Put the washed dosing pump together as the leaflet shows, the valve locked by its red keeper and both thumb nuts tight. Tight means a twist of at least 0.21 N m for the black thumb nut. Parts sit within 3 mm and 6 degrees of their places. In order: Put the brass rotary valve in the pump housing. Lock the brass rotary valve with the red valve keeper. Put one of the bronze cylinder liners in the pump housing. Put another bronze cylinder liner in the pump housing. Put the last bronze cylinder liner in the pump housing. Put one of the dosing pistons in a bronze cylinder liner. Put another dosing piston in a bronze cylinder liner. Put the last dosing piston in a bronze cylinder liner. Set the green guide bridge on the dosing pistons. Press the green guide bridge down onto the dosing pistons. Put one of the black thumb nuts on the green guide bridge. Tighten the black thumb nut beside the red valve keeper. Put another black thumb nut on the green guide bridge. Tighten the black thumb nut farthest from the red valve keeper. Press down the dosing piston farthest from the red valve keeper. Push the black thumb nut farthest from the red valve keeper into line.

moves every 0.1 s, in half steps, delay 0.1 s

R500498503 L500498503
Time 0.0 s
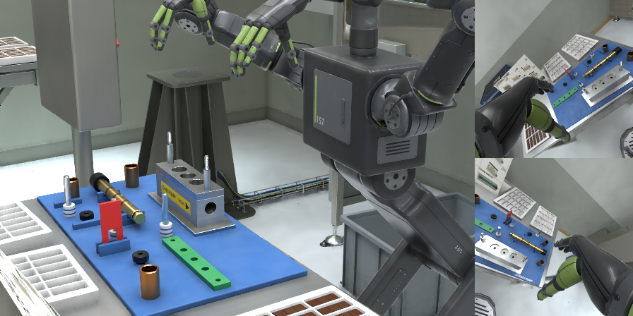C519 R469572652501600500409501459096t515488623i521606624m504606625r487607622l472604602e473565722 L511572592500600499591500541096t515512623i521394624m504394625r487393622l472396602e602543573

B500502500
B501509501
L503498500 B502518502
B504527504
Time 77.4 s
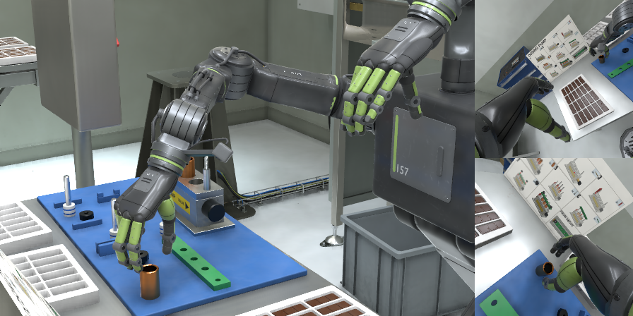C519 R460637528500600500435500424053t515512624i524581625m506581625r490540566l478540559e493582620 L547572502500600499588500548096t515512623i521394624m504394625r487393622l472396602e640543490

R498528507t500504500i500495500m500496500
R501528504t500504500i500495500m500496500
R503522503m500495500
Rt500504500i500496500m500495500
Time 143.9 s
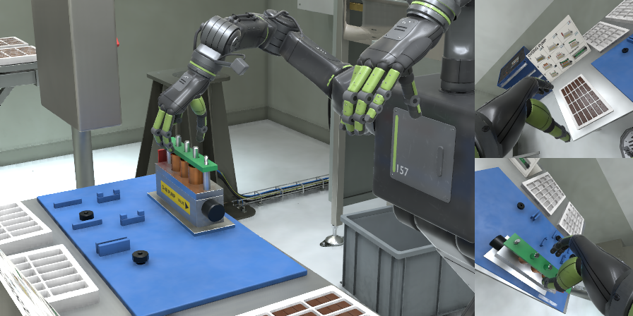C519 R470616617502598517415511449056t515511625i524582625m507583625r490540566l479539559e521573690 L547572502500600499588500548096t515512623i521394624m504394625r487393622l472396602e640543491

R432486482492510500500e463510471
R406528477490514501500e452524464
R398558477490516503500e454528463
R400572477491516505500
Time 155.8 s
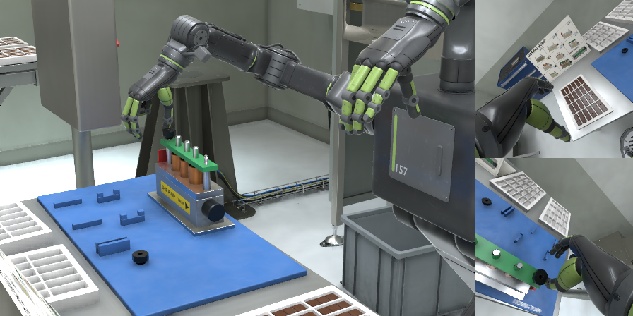C519 R452617639500600500411500454053t509510624i524578625m506578625r490540566l478539560e522596699 L547572503500600499588500548096t515512623i521394624m504394625r487393622l472396602e640543490

R517498495t507497500
R515498496t506502500
R513498494t504505500
R510498493t503506500
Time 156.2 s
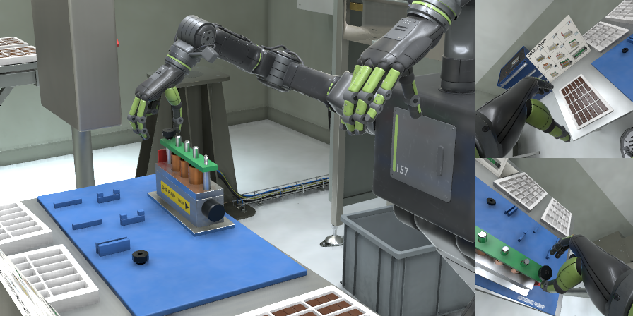C519 R455617638500600500411500454058t516505624i524578625m506578625r490540566l478539560e524598700 L547572502500600499588500548096t515512623i521394624m504394625r487393622l472396602e640543490

R510498491t501507500
R509496487t501508500
R506496486t500508500
R502498485t501509500
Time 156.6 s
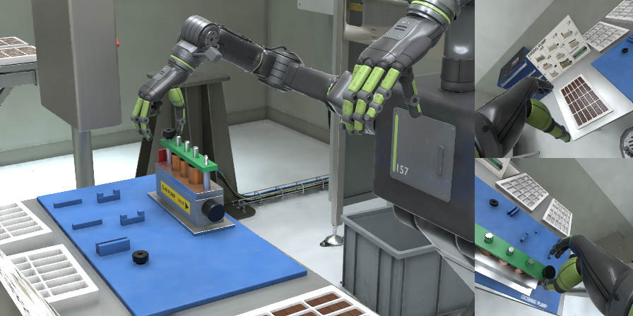C519 R457617637500600500411500454054t516509624i524578625m506578625r490540566l478539560e524598700 L547572503500600499588500548096t515512623i521394624m504394625r487393622l472396602e640543490

R499498484t501509500
R497498484t501510500
R494498485t501511500
R490498486t500511500
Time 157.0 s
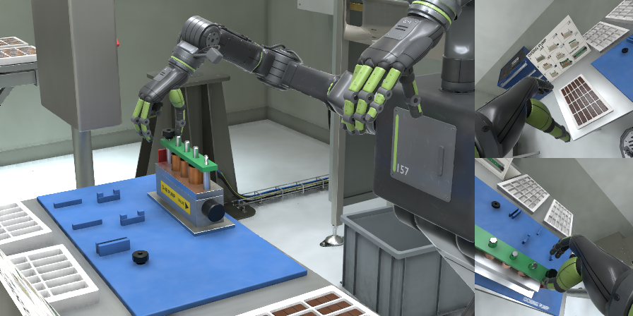C519 R457617634500600500411500454052t517511625i524578625m506578625r490540566l478539560e523597699 L547572502500600499588500548096t515512623i521394624m504394625r487393622l472396602e640543490

R488498487t499511499
R487500489t497510499
R485500492
R484498496t496505499
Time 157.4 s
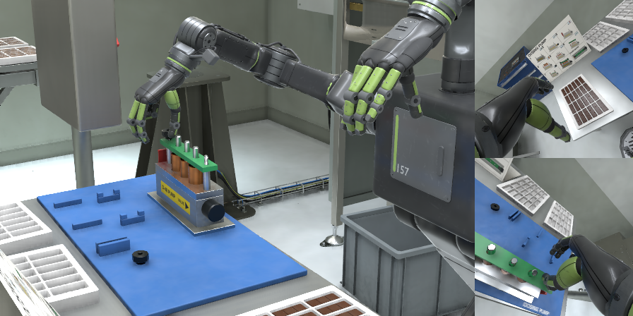C519 R455617631500600500411500454044t518519624i524578625m506578625r490540566l478539560e521595698 L547572502500600499588500548096t515512623i521394624m504394625r487393622l472396602e640543490

R485498500t495502500
R488500501t496498500
R490500501t496496500
R490498503t497494500
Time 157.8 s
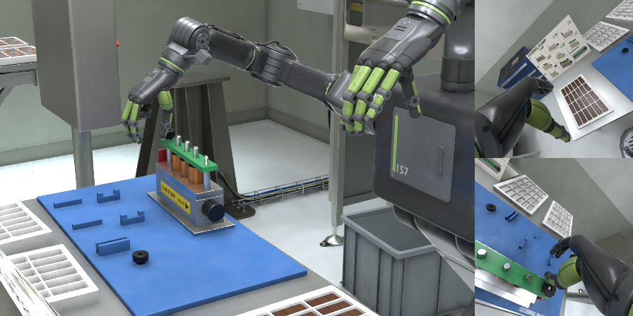C519 R452617631500600500411500454040t515523624i524578625m506578625r490540566l478539560e519594696 L547572502500600499588500548096t515512623i521394624m504394625r487393622l472396602e640543490

R491498507t498494500
R494498508t499494500
R496498509t499493500
R498498509t498493501
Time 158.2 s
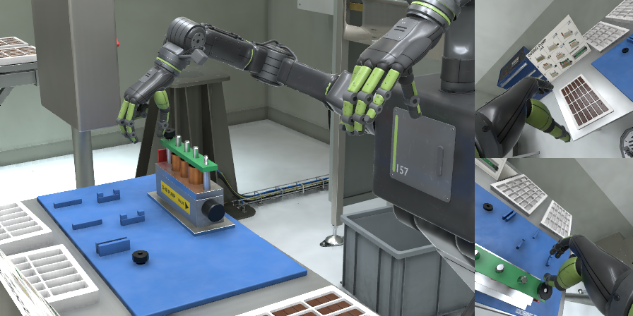C519 R450617632500600500411500454043t515520624i524578625m506578625r490540566l478539560e519594696 L547572502500600499588500548096t515512623i521394624m504394625r487393622l472396602e640543490

Rt497492501
R502500506t497492501
Rt497491500
R505500503
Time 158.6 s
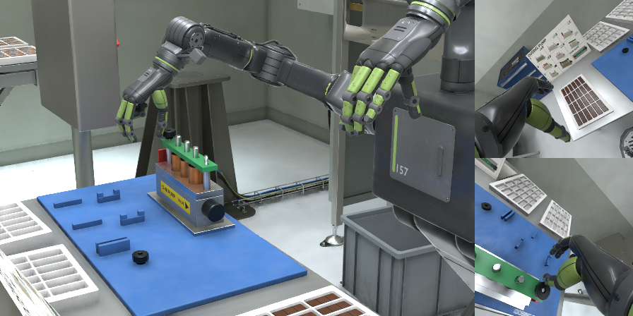C519 R449617633500600500411500454044t516519624i524578625m506578625r490540566l478539560e519594696 L547572502500600499588500548096t515512623i521394624m504394625r487393622l472396602e640543490

Rt496490500
R506500505
R505500511t496489500
R506500515t496488500
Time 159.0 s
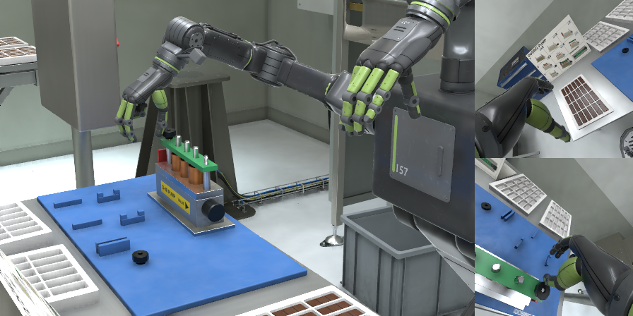C519 R449617633500600500411500454044t515519624i524578625m506578625r490540566l478539560e519594696 L547572502500600499588500548096t515512623i521394624m504394625r487393622l472396602e640543490

R509500516t497487500
R511500518t498486500
R515500515t500485500
R517500510t502485500
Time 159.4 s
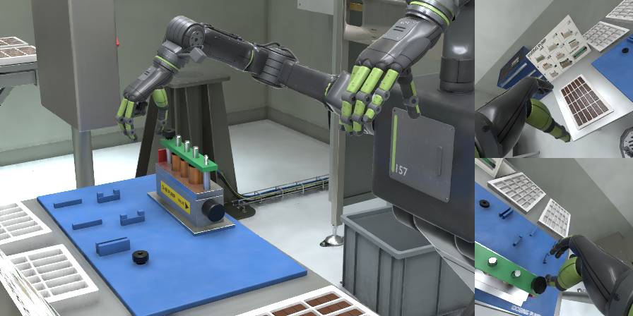C519 R449617637500600500411500454045t510518624i524578625m506578625r490540566l478539560e520595697 L547572502500600499588500548096t515512623i521394624m504394625r487393622l472396602e640543491

R518498505t505487500
R518498503t506492500
R519498501t507496500
R518498499t507500501
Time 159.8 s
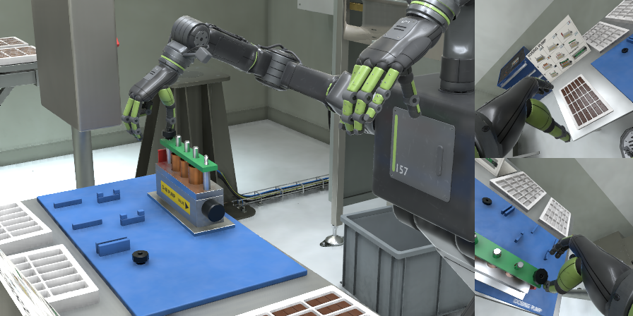C519 R452617639500600500411500454058t511506624i524578625m506578625r490540566l478539560e522597699 L547572502500600499588500548096t515512623i521394624m504394625r487393622l472396602e640543490

R516496497t507504501
R513496494t505506501
R512498492t504508500
R512498490t504509500
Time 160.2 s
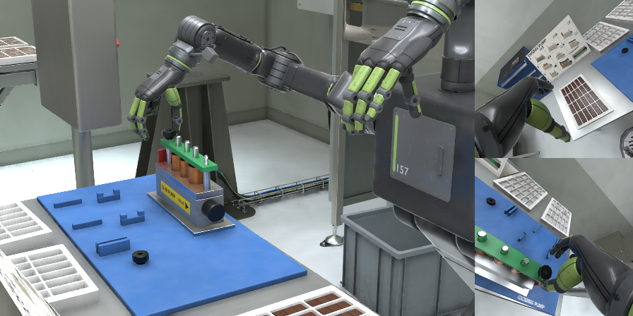C519 R455617638500600500411500454057t515506625i524578625m506578625r490540566l478539560e524598700 L547572502500600499588500548096t515512623i521394624m504394625r487393622l472396602e640543490

R509498489t502509500
R507498488t501509500
R504498486t501510500
R502500485
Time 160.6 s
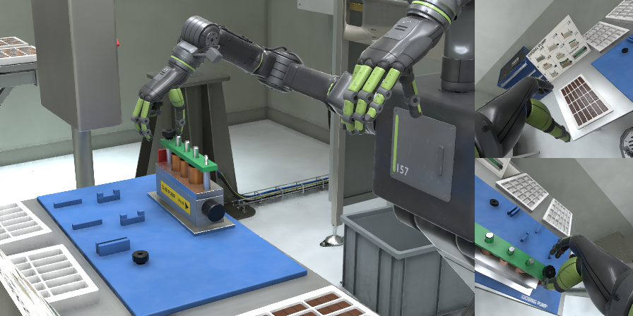C519 R457617637500600500411500454053t516510625i524578625m506578625r490540566l478539560e524598700 L547572502500600499588500548096t515512623i521394624m504394625r487393622l472396602e640543490

R499500484t501510499
R495498483t501511499
R491498484
R490498486t499511499
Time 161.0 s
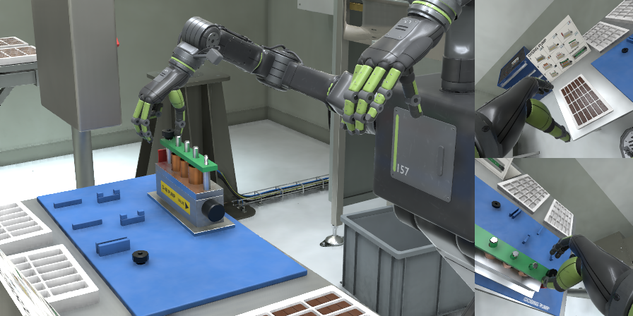C519 R457617634500600500411500454050t518513625i524578625m506578625r490540566l478539560e523597699 L547572502500600499588500548096t515512623i521394624m504394625r487393622l472396602e640543490

R488500489
R487500491t497508499
R486500494t496506499
R484498496t495503499e496486495
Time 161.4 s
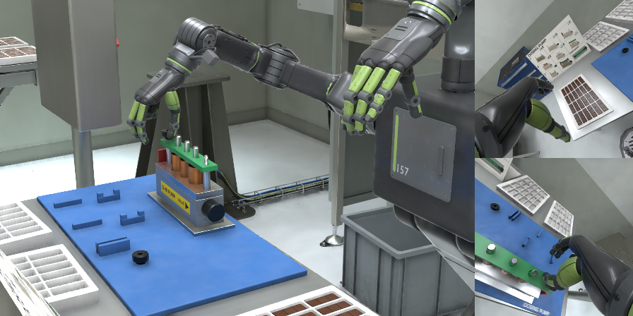C519 R455617631500600500411500454042t519521624i524578625m506578625r490540566l478539560e521596698 L547572502500600499588500548096t515512623i521394624m504394625r487393622l472396602e640543490

R487500498t495499500
R488498501t495497500
R490500503t497495501
R491498505t497494501
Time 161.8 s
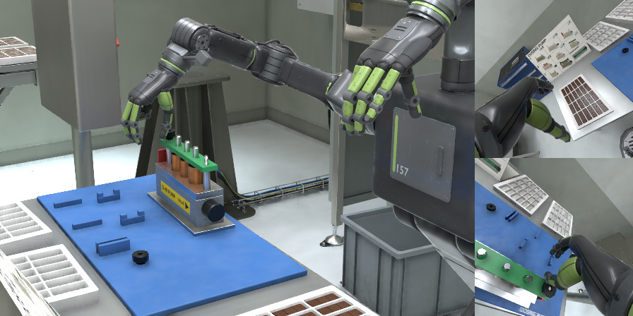C519 R452617631500600500411500454040t515523623i524578625m506578625r490540566l478539560e520593697 L547572502500600499588500548096t515512623i521394624m504394625r487393622l472396602e640543491

R491498507t498493501
R494498508t498492500
R495500512t497492500
R498500513t497492500
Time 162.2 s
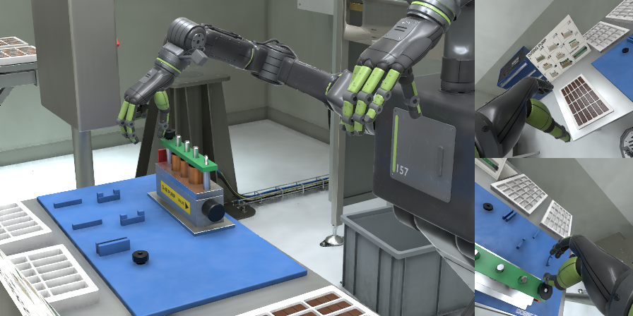C519 R450617632500600500411500454043t516520624i524578625m506578625r490540566l478539560e519593696 L547572502500600499588500548096t515512623i521394624m504394625r487393622l472396602e640543491

R500500515t496491500
R504500515t496490500
R507500517t496489500
R511500518t496487500
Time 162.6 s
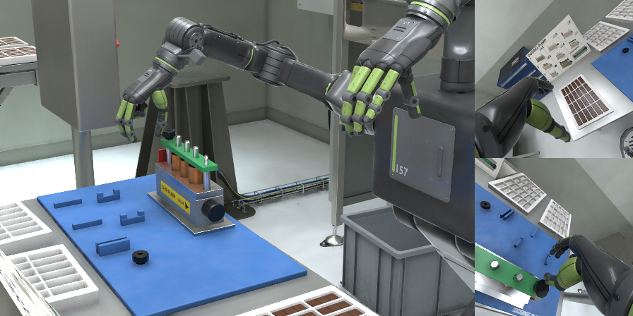C519 R449617635500600500411500454042t515521624i524578625m506578625r490540566l478539560e520594697 L547572502500600499588500548096t515512623i521394624m504394625r487393622l472396602e640543491

R515500515t498486501
R517500510t500485501
R519498507t504486501
R518498503t506490500
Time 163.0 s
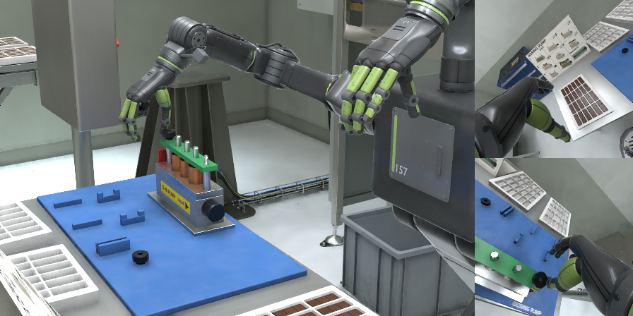C519 R451618638500600500411500454051t508513624i524578625m506578625r490540566l478539560e522596698 L547572503500600499588500548096t515512623i521394624m504394625r487393622l472396602e640543491

R516498499t507495500
R516498499t507498500
R516496497t507502500
R515496494t507504500
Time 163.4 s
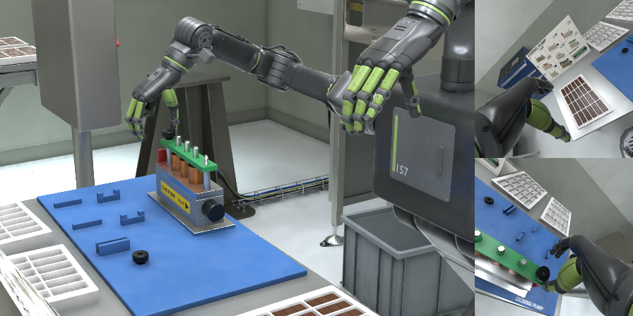C519 R454618639500600500411500454058t513505624i524578625m506578625r490540566l478539560e523598700 L547572502500600499588500548096t515512623i521394624m504394625r487393622l472396602e640543490

R512498492t504506500
R512498490t504507501
R511498488t503508501
R509498487t503509500
